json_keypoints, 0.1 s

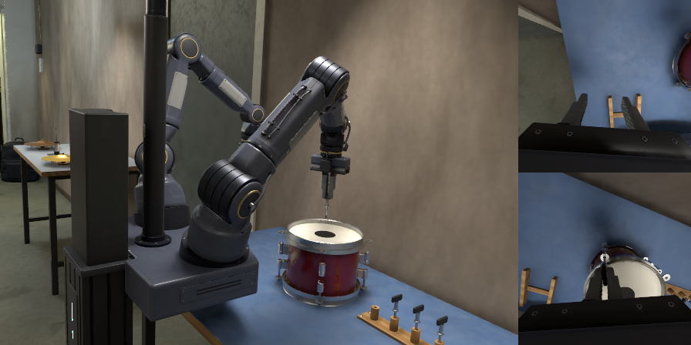R 520 -45 253, 0 -1 -100, 41 -91 1, 7. L 421 242 252, -1 0 -100, -18 -98 0, 55. Base. Camera -455 -999 575, 58 79 -19, 81 -59 6
{"right": {"points": [519.9, -43.9, 372.5, 514.5, -32.1, 252.4, 525.8, -57.0, 252.6]}, "left": {"points": [421.8, 241.3, 372.0, 414.6, 204.4, 252.0, 427.8, 278.7, 252.1]}, "base": [0.0, 0.0, 0.000]}

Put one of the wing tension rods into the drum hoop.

{"right": {"points": [519.2, -44.9, 366.8, 515.4, -36.4, 246.7, 523.6, -54.6, 246.9]}, "left": {"points": [421.9, 241.2, 371.9, 414.6, 204.4, 251.9, 427.9, 278.7, 252.0]}, "base": [0.1, 0.1, 0.000]}
